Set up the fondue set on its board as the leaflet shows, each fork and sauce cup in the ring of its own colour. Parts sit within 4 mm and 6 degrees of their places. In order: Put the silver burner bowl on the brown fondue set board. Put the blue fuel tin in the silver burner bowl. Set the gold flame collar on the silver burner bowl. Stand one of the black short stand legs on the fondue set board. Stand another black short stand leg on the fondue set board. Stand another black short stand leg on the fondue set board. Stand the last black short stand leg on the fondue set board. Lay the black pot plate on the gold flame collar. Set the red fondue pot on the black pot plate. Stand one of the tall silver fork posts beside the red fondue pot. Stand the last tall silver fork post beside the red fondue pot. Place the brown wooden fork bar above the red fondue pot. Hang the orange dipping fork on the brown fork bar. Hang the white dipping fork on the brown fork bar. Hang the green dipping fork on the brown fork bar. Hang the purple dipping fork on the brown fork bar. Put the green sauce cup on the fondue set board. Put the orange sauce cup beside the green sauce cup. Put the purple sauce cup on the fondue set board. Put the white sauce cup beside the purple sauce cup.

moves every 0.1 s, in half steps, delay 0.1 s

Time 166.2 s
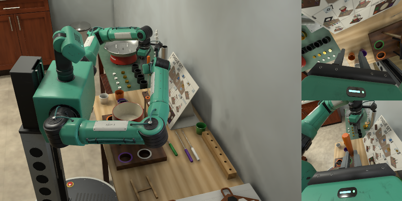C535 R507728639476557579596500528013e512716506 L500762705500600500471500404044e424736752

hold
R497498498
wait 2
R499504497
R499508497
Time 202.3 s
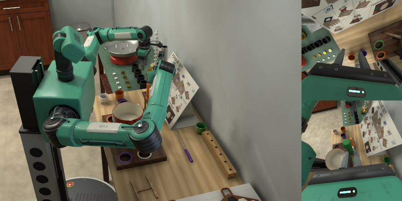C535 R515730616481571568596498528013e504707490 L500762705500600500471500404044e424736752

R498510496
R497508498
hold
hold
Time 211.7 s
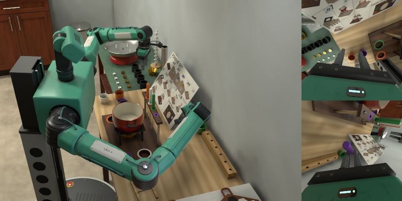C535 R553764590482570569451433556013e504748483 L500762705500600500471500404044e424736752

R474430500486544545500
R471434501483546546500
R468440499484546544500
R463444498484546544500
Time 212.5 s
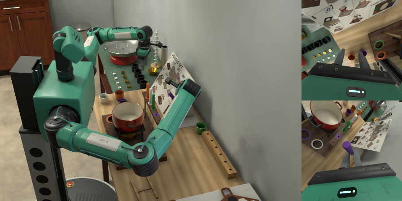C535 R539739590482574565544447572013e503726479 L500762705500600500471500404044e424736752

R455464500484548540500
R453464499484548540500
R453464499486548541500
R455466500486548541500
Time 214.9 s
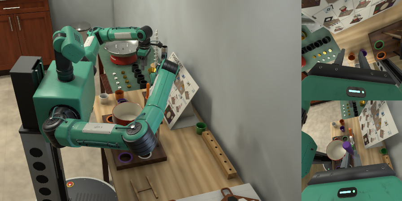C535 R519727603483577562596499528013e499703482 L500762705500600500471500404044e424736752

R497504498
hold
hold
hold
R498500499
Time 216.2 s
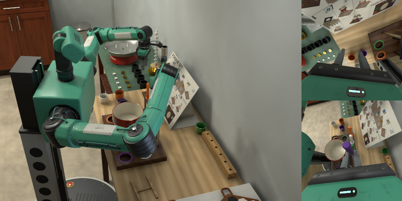C535 R518732603483577562596499528013e500705482 L500762705500600500471500404044e424736752

hold
hold
R497512498
R497530498
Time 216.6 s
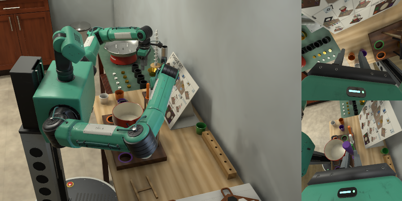C535 R519733603483577562596499528013e500705482 L500762705500600500471500404044e424736752

R499552497
R499570497
R498578499
R498580499
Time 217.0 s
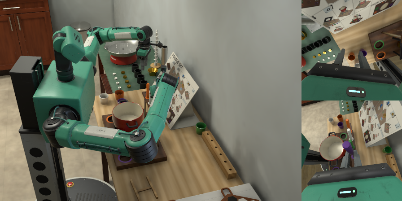C535 R519746603483577562596499528013e501711481 L500762705500600500471500404044e424736752

R497580498
R497578498
R498564499500500500500
R499550497
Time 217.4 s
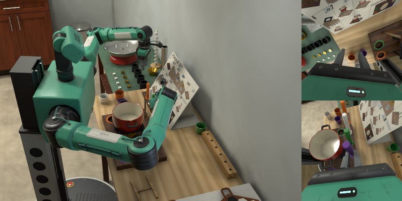C535 R519764603483577562596499528013e503719480 L500762705500600500471500404044e424736752

R499530497
R498516499
R498504499
hold
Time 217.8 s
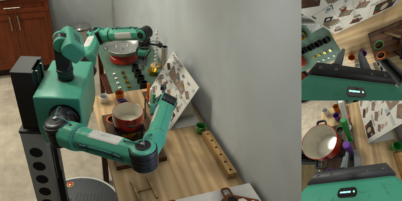C535 R519770603483577562596499528013e503723480 L500762705500600500471500404044e424736752

hold
R497498498500500500515
hold
hold
hold
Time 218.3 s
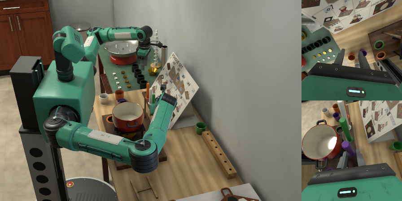C535 R519770603483577561596500528028e503723480 L500762705500600500471500404044e424736752

hold
hold
hold
R499494497e501492503 L498494499
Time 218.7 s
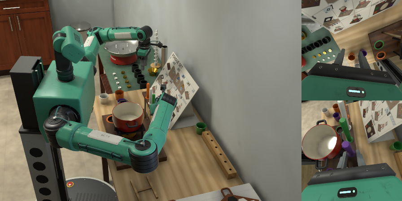C535 R519770603483577561596500528028e503723480 L500762705500600500471500404044e424736752

R499484497e499482502 L498484499e503484499
R498470499e502472501 L497470498e503470499
R497458498e502462501 L497458498e504460500
R497448498e500456500 L498446496e506454499
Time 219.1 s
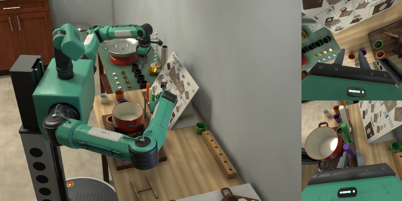C535 R519765603483577562596500528028e503719480 L500758705500600500471500404044e424733752

R497450498e500456500 L498448496e506454499
R498456499e502462501 L498456499e503456499
R498456499e502460501 L498456499e503456499
R498454499e502458501 L498454499e503454499
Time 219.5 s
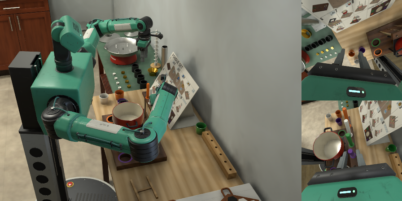C535 R519755603483577561596500528028e503709480 L500747705500600500471500404044e425723752

R497454498e500458500 L497454498e503454499
R497458498e500460500 L497456498e503456499
R498462496e502464501 L498460496e503458499
R499460497e502464501 L499460497e503458499
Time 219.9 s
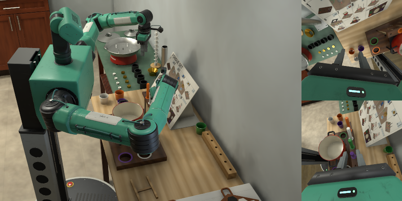C535 R519745603483577561596500528028e503699480 L500738705500600500471500404044e425714752

R498464499e502464501 L498464499e500458500
R498476499e502474501 L497476498e500466500
Re502490501
hold
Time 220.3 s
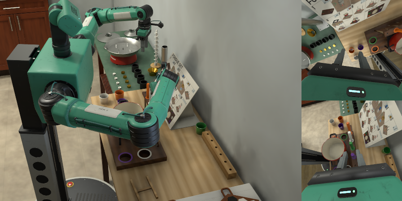C535 R519739603483577562596500528028e503692480 L500732705500600500471500404044e424706752

L498496499
R497496498
hold
L496500495500500500536
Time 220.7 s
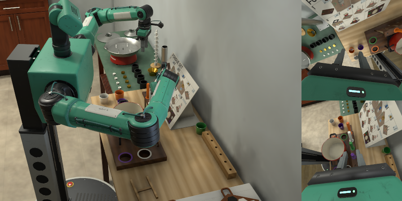C535 R519740603482577561596500528028e503692480 L500732705500600500471500404044e424705752

L489510491501496498500
L494520480502490497500
L519530455504480493500
L546536434505472492500
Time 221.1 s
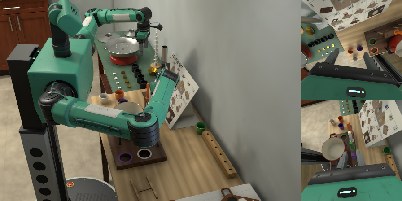C535 R519739603483577561596500528028e503692480 L500735702502600501477501403080e423706752

L562540423506468490500
L565538423505466489500
L562538423505466489500e600448473
L562538423505468489500
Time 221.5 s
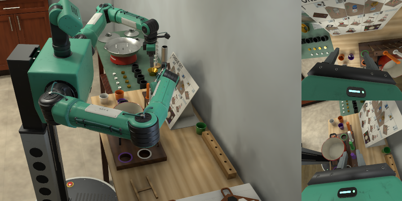C535 R519740603482577561596500528028e503692480 L513745686508599506501506400080e440697749

L563536422506468487500
L563538422505466489500
L565538423505466489500
L565538423506466487500e609476429
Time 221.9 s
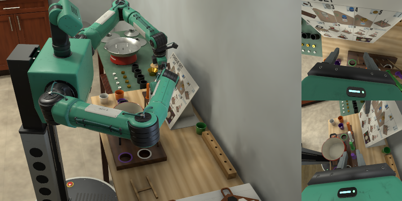C535 R519739603483577561596500528028e503691480 L527753670513598513526509404080e464688740

L563536422506466487500
L562536423505468489500
L562538423505468489500
L562538423506466487500
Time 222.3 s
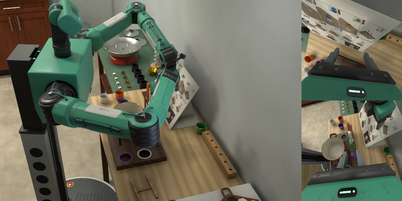C535 R519739603483577561596500528028e503691480 L542762653517596521550510414080e487685723

L564536425506466487500
L564536425505468489500e574514393
L563538426505468489500e566518391
L562542428506466487500e559534391
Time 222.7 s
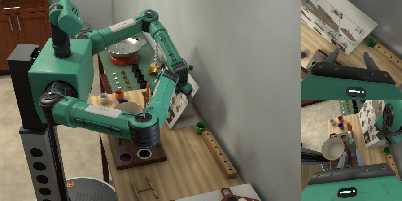C535 R519739603483577561596500528028e503691480 L556771637518594529571509430080e504688702

L563546433506466487500e550544394
L566552440506466487500e543548390
L566560454507464488500
L562570473507466488500
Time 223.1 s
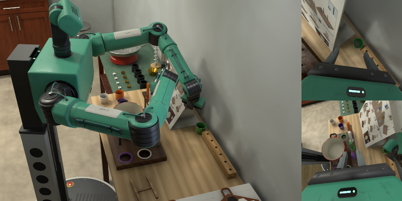C535 R519739603483577561596500528028e503691480 L570782623516591538587505451080e515696679

L551576506505470489500
L536574537504478490500
L519556552502488494500
L506536546e497518512
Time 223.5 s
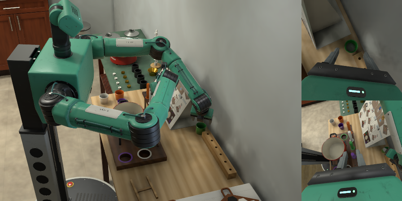C535 R519739603483577562596500528028e503691480 L580799625513588545595501470080e519709666

L501518532e497510512
L499506516e498510506
Le500504496
L496498502
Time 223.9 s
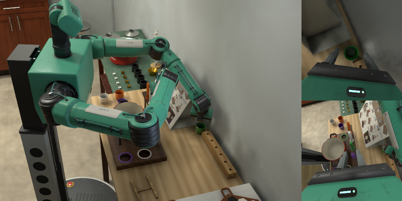C535 R519739603483577562596500528028e503691480 L581803631514588545596500470080e518712669

hold
L497500501500498500500
hold
hold
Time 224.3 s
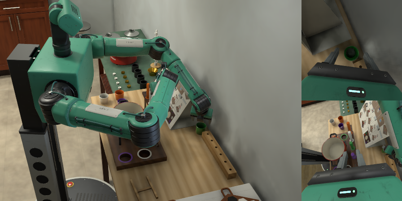C535 R519739603483577562596500528028e503691480 L581803631514588545596500471080e518711669

hold
hold
L496498502
L498498503
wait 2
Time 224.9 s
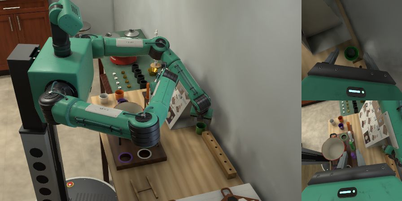C535 R519739603483577562596500528028e503691480 L581803631514588545596500471080e518711669

L500512500
L502530501499502497500
L500542500
L499546502498500499500
